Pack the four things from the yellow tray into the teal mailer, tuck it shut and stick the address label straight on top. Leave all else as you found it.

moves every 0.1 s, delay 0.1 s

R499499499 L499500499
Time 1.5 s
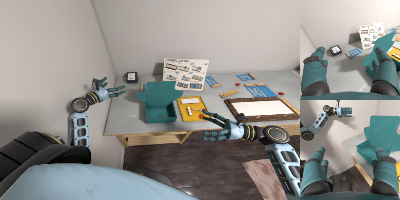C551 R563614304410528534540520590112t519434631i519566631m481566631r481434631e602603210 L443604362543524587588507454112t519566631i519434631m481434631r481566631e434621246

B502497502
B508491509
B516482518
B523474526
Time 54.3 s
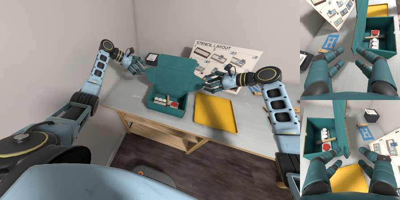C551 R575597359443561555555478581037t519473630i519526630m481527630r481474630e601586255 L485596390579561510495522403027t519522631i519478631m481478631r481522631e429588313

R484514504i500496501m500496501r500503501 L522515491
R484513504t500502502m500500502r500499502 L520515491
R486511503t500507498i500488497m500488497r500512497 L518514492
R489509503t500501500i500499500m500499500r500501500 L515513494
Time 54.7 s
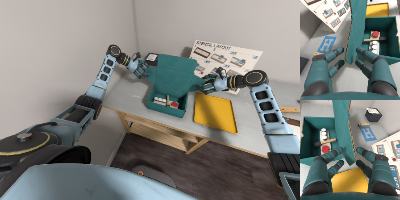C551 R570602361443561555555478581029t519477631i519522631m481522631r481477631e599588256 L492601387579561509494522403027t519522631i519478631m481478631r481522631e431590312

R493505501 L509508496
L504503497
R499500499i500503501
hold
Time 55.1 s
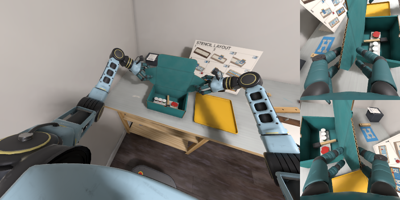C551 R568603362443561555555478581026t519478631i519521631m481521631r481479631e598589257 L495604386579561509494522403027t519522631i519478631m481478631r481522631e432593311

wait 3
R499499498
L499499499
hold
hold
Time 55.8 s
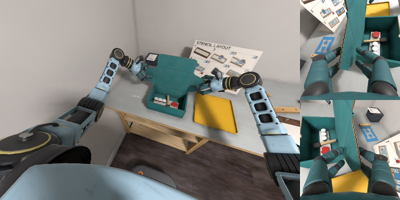C551 R568603362443561555555478581027t519478631i519522631m481522631r481478631e598589257 L495603386579561509494522403027t519522631i519478631m481478631r481522631e432593311

hold
Rt500505500i500495500m500495500r500504500 Lt500495500i500505500m500505500r500495500
hold
Rt500505500i500495500m500495500r500505500 Lt500495500i500505500m500505500r500495500
Rt500505500i500495500m500495500r500504500 Lt500495500i500505500m500505500r500495500
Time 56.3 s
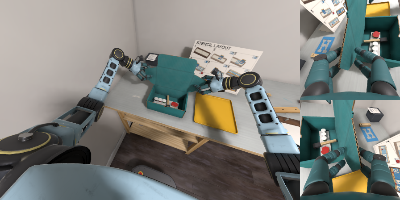C551 R568603362443561555555478581019t519482631i519518631m481518631r481481631e598589257 L495603386579561509494522403020t519517631i519482631m481482631r481518631e432593311

Rt500505500i500495500m500495500r500504500 Lt500495500i500505500m500505500r500495500
Rt500505500i500495500m500495500r500504500 Lt500495500i500505500m500505500r500495500
Rt500505500i500495500m500495500r500504500 Lt500495500i500505500m500505500r500495500
Rt500505500i500495500m500495500r500504500 Lt500495500i500505500m500505500r500495500
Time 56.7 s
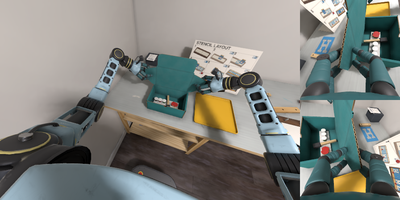C551 R568603362443561555555478581008t519488631i519513631m481513631r481486631e598589257 L495603386579561509494522403009t519512631i519487631m481487631r481513631e432593311

Rt500505500i500495500m500495500r500504500 Lt500495500i500505500m500505500r500495500
Rt500505500i500495500m500495500r500504500 Lt500494500i500505500m500505500r500495500
Rt500501500i500499500m500499500r500502500 Lt500500499i500501500m500506500r500495500
Rt500505497i500492496m500493496r500506497 Lt500495498i500508497m500507497r500493497
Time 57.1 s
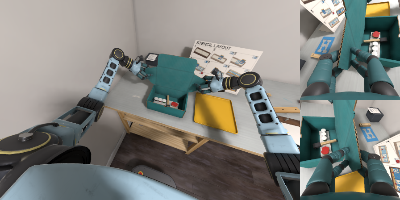C551 R568603362443560555555478581001t519492632i519509632m481508632r481490631e598589257 L495603386579561509494522403001t519508632i519490632m481491632r481509632e432593311

Rt500510495i500485492m500486493r500512494 Lt500491495i500516492m500514492r500487493
Rt500513493i500480489m500481490r500517491 Lt500486493i500521488m500519488r500481489
R500499499500502500500m500483491 L500499498500498500500i500520489m500519489
R498499496499508500500 L499499495500492500500t500488494m500518490
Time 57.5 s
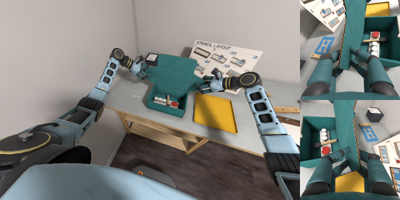C551 R568604362443561556555478580000t519493630i519507631m481506630r481492630e598589256 L495604386579561509495522403000t519506630i519492631m481493631r481507631e432593310

R496499492498515501500 L499499491499484500500
R495499490497519502500 L498499488498479500500t500489495
R494499489497521502500 L499499487498478500500
R493500490497521503500 L500499487498478499500
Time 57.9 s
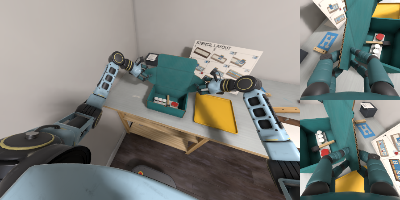C551 R567604360453562563569481570000t519493630i519507631m481507630r481492630e599592252 L495604384576561523513520403000t519506630i519492631m481492631r481507631e429598306

R492500490498521504500 L501500487498478498500
R490501490499521505500r500514493 L502500486498477498500
R489501490499521505500 L503500486498477497500
R488502490500521505500 L504501486499478496500m500519490r500484492
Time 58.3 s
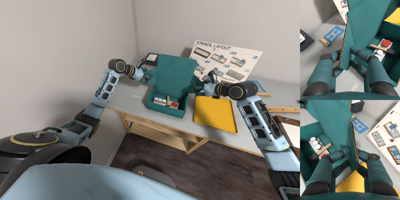C551 R564604357468561572586486550000t519493630i519507630m481507630r481493629e600595248 L495604380567561542540517410000t519506631i519492631m481492631r481506630e427605298

R487503491502520506500 L505502486499478495500
R486504491503520507500 L506503485499478494500
R486504492504520508500 L507503485500478493500
R485505493506519508500e481519493 L507504486501479492500
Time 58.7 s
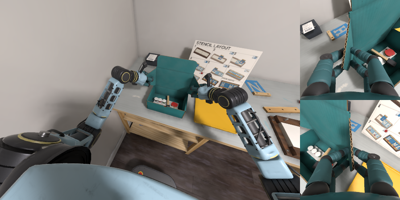C551 R560604354483558580596492526000t519493631i519506630m481506630r481493629e596601245 L496604376557558559564513425000t518507631i519493631m481492631r481506630e428611290

R485506494507518508500i500484492 L508504486502480491500
R485507495509518508500 L508505487502480490500
R485507495510517509500 L509505487503480489500
R486508496512516508500 L509506488504481488500
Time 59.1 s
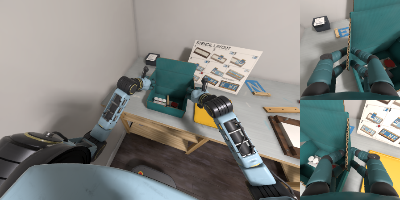C551 R556605352497549587600501503000t519492631i519506630m481506630r481492630e589608241 L499605371546550573583506444000t518507631i519493630m481493630r481506630e434617280

R487509496513515508500 L509507488506483487500i500517491r500484491
R489511495516510505500m500485493 L507509489509488486500
R491513493518504502500 L505512489513494486500
R494515492519497499500 L502514490516501489500
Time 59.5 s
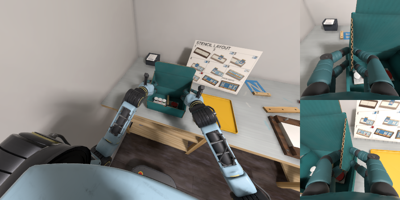C551 R552608350508531595599511488000t519492631i519505630m481506629r481492630e577617232 L501608368538534586592495461000t518507631i519493630m481493630r481506631e442622262

R497515492518492496500e502504468 L498514490518507491500
R499515492517488493500e508500472 L495515492518511495500
R501514493514487492500e509498478 L494514494517513497500
R501511495509491494500t500514493i500486493m500487494e505499486 L496510496512509499500t500488494m500516492r500482490
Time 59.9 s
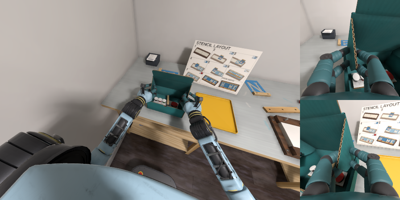C551 R551612348498510599600505502000t519492631i519505630m481505629r481491630e578618222 L500613365549511586587497451000t519507631i519493630m481494630r481507631e431621255

hold
hold
L501500499500501500500
R499502500500499500500
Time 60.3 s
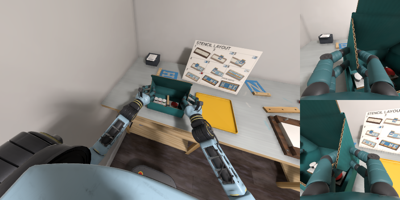C551 R551614347495506600600502505000t519492631i519505630m481505629r481491630e579618220 L499614364553506585585499447000t519507631i519494630m481494630r481507631e427620255

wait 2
R500501500t500511495i500489495m500490496r500512494 Lt500485492i500520489m500519490r500478487
R500500500t500504498i500496498m500497498r500504498 Lt500479487i500528481m500527482r500470479
Rt500499500i500501500m500501500r500499500 Lt500478486i500529480m500528481r500469478
R499499498t500497500i500503500m500503500r500497500 Lm500528481
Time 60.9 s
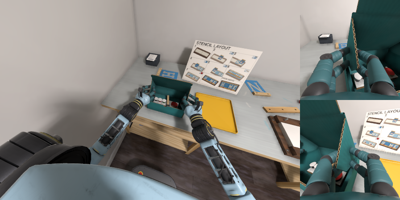C551 R551613347494506600600502506000t519491631i519506630m481506629r481491630e579618220 L499614364553506585585499447000t518507631i519494630m481494630r481507631e427620256

R495497487t500495500i500505500m500505500r500495500 Lm500528482
R491495475t500491499i500511500m500511501r500491500
R489494463t500493499i500512500m500512501r500494500
R492493457t500496500i500508501e498497461
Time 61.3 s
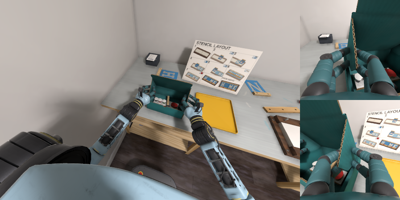C551 R550613343494507600600502506009t519486631i519511630m481512630r481486631e579618216 L500614364553507585585499447000t518507631i519494630m481494629r481507630e427620256

R505493457i500503501m500503501e507490459
R520490464499500499500e525482466
R532477486490498494500m500498500e565464504
R537465508479496488500i500499500
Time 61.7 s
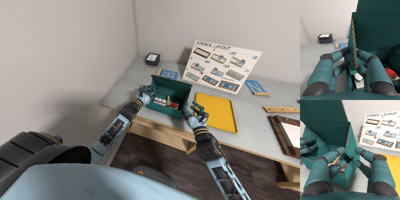C551 R551610328494507600600502506021t519482631i519519631m481519631r481482631e582614203 L500614365553507584585499447000t518507631i519494630m481494629r481507630e427620256

R539457522471494483500m500499500
R538456524468491482500
R532454521469485485500 L499501500
R524452519471479490500
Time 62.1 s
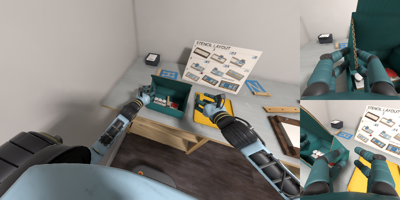C551 R564598334491537592598488514020t519482631i519518631m481518631r481482631e610593221 L499614364553507585585499447000t519507631i519494630m481494629r481507630e426620256

R515453517474474496500
R507455516477470500500
R501458515480468504500
R496462514481467506500
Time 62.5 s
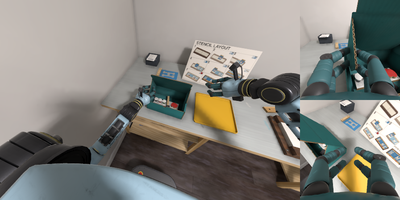C551 R571583340473567569589489545020t519482631i519518631m481518631r481482631e616577239 L500614364553507585585499447000t518507631i519494630m481494629r481507630e427620256

R489465515482467506500
R480469517483468504500 Li500528482m500527483r500469478
R463478521487471500500
R447488525492476495500
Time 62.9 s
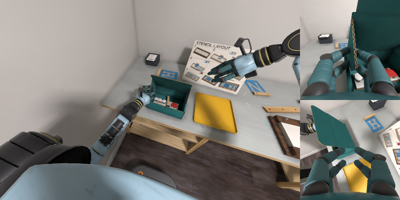C551 R566569346444577531559511580020t519482631i519518631m481518631r481482631e602563266 L499614364553507585585499447000t519507631i519494630m481494629r481507630e426620256

R436499527498483492500
R431507527502488490500
R430511527504491489500
R431512526505493489500
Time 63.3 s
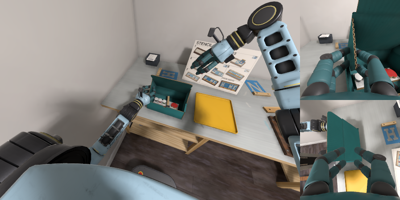C551 R547568354445582515541511590020t519482631i519518631m481518631r481482631e588557278 L500614364553507585585499447000t518507631i519494630m481494630r481507630e427620255

R437512524505494490500
R446510520504495492500
R466507513503497495500
hold
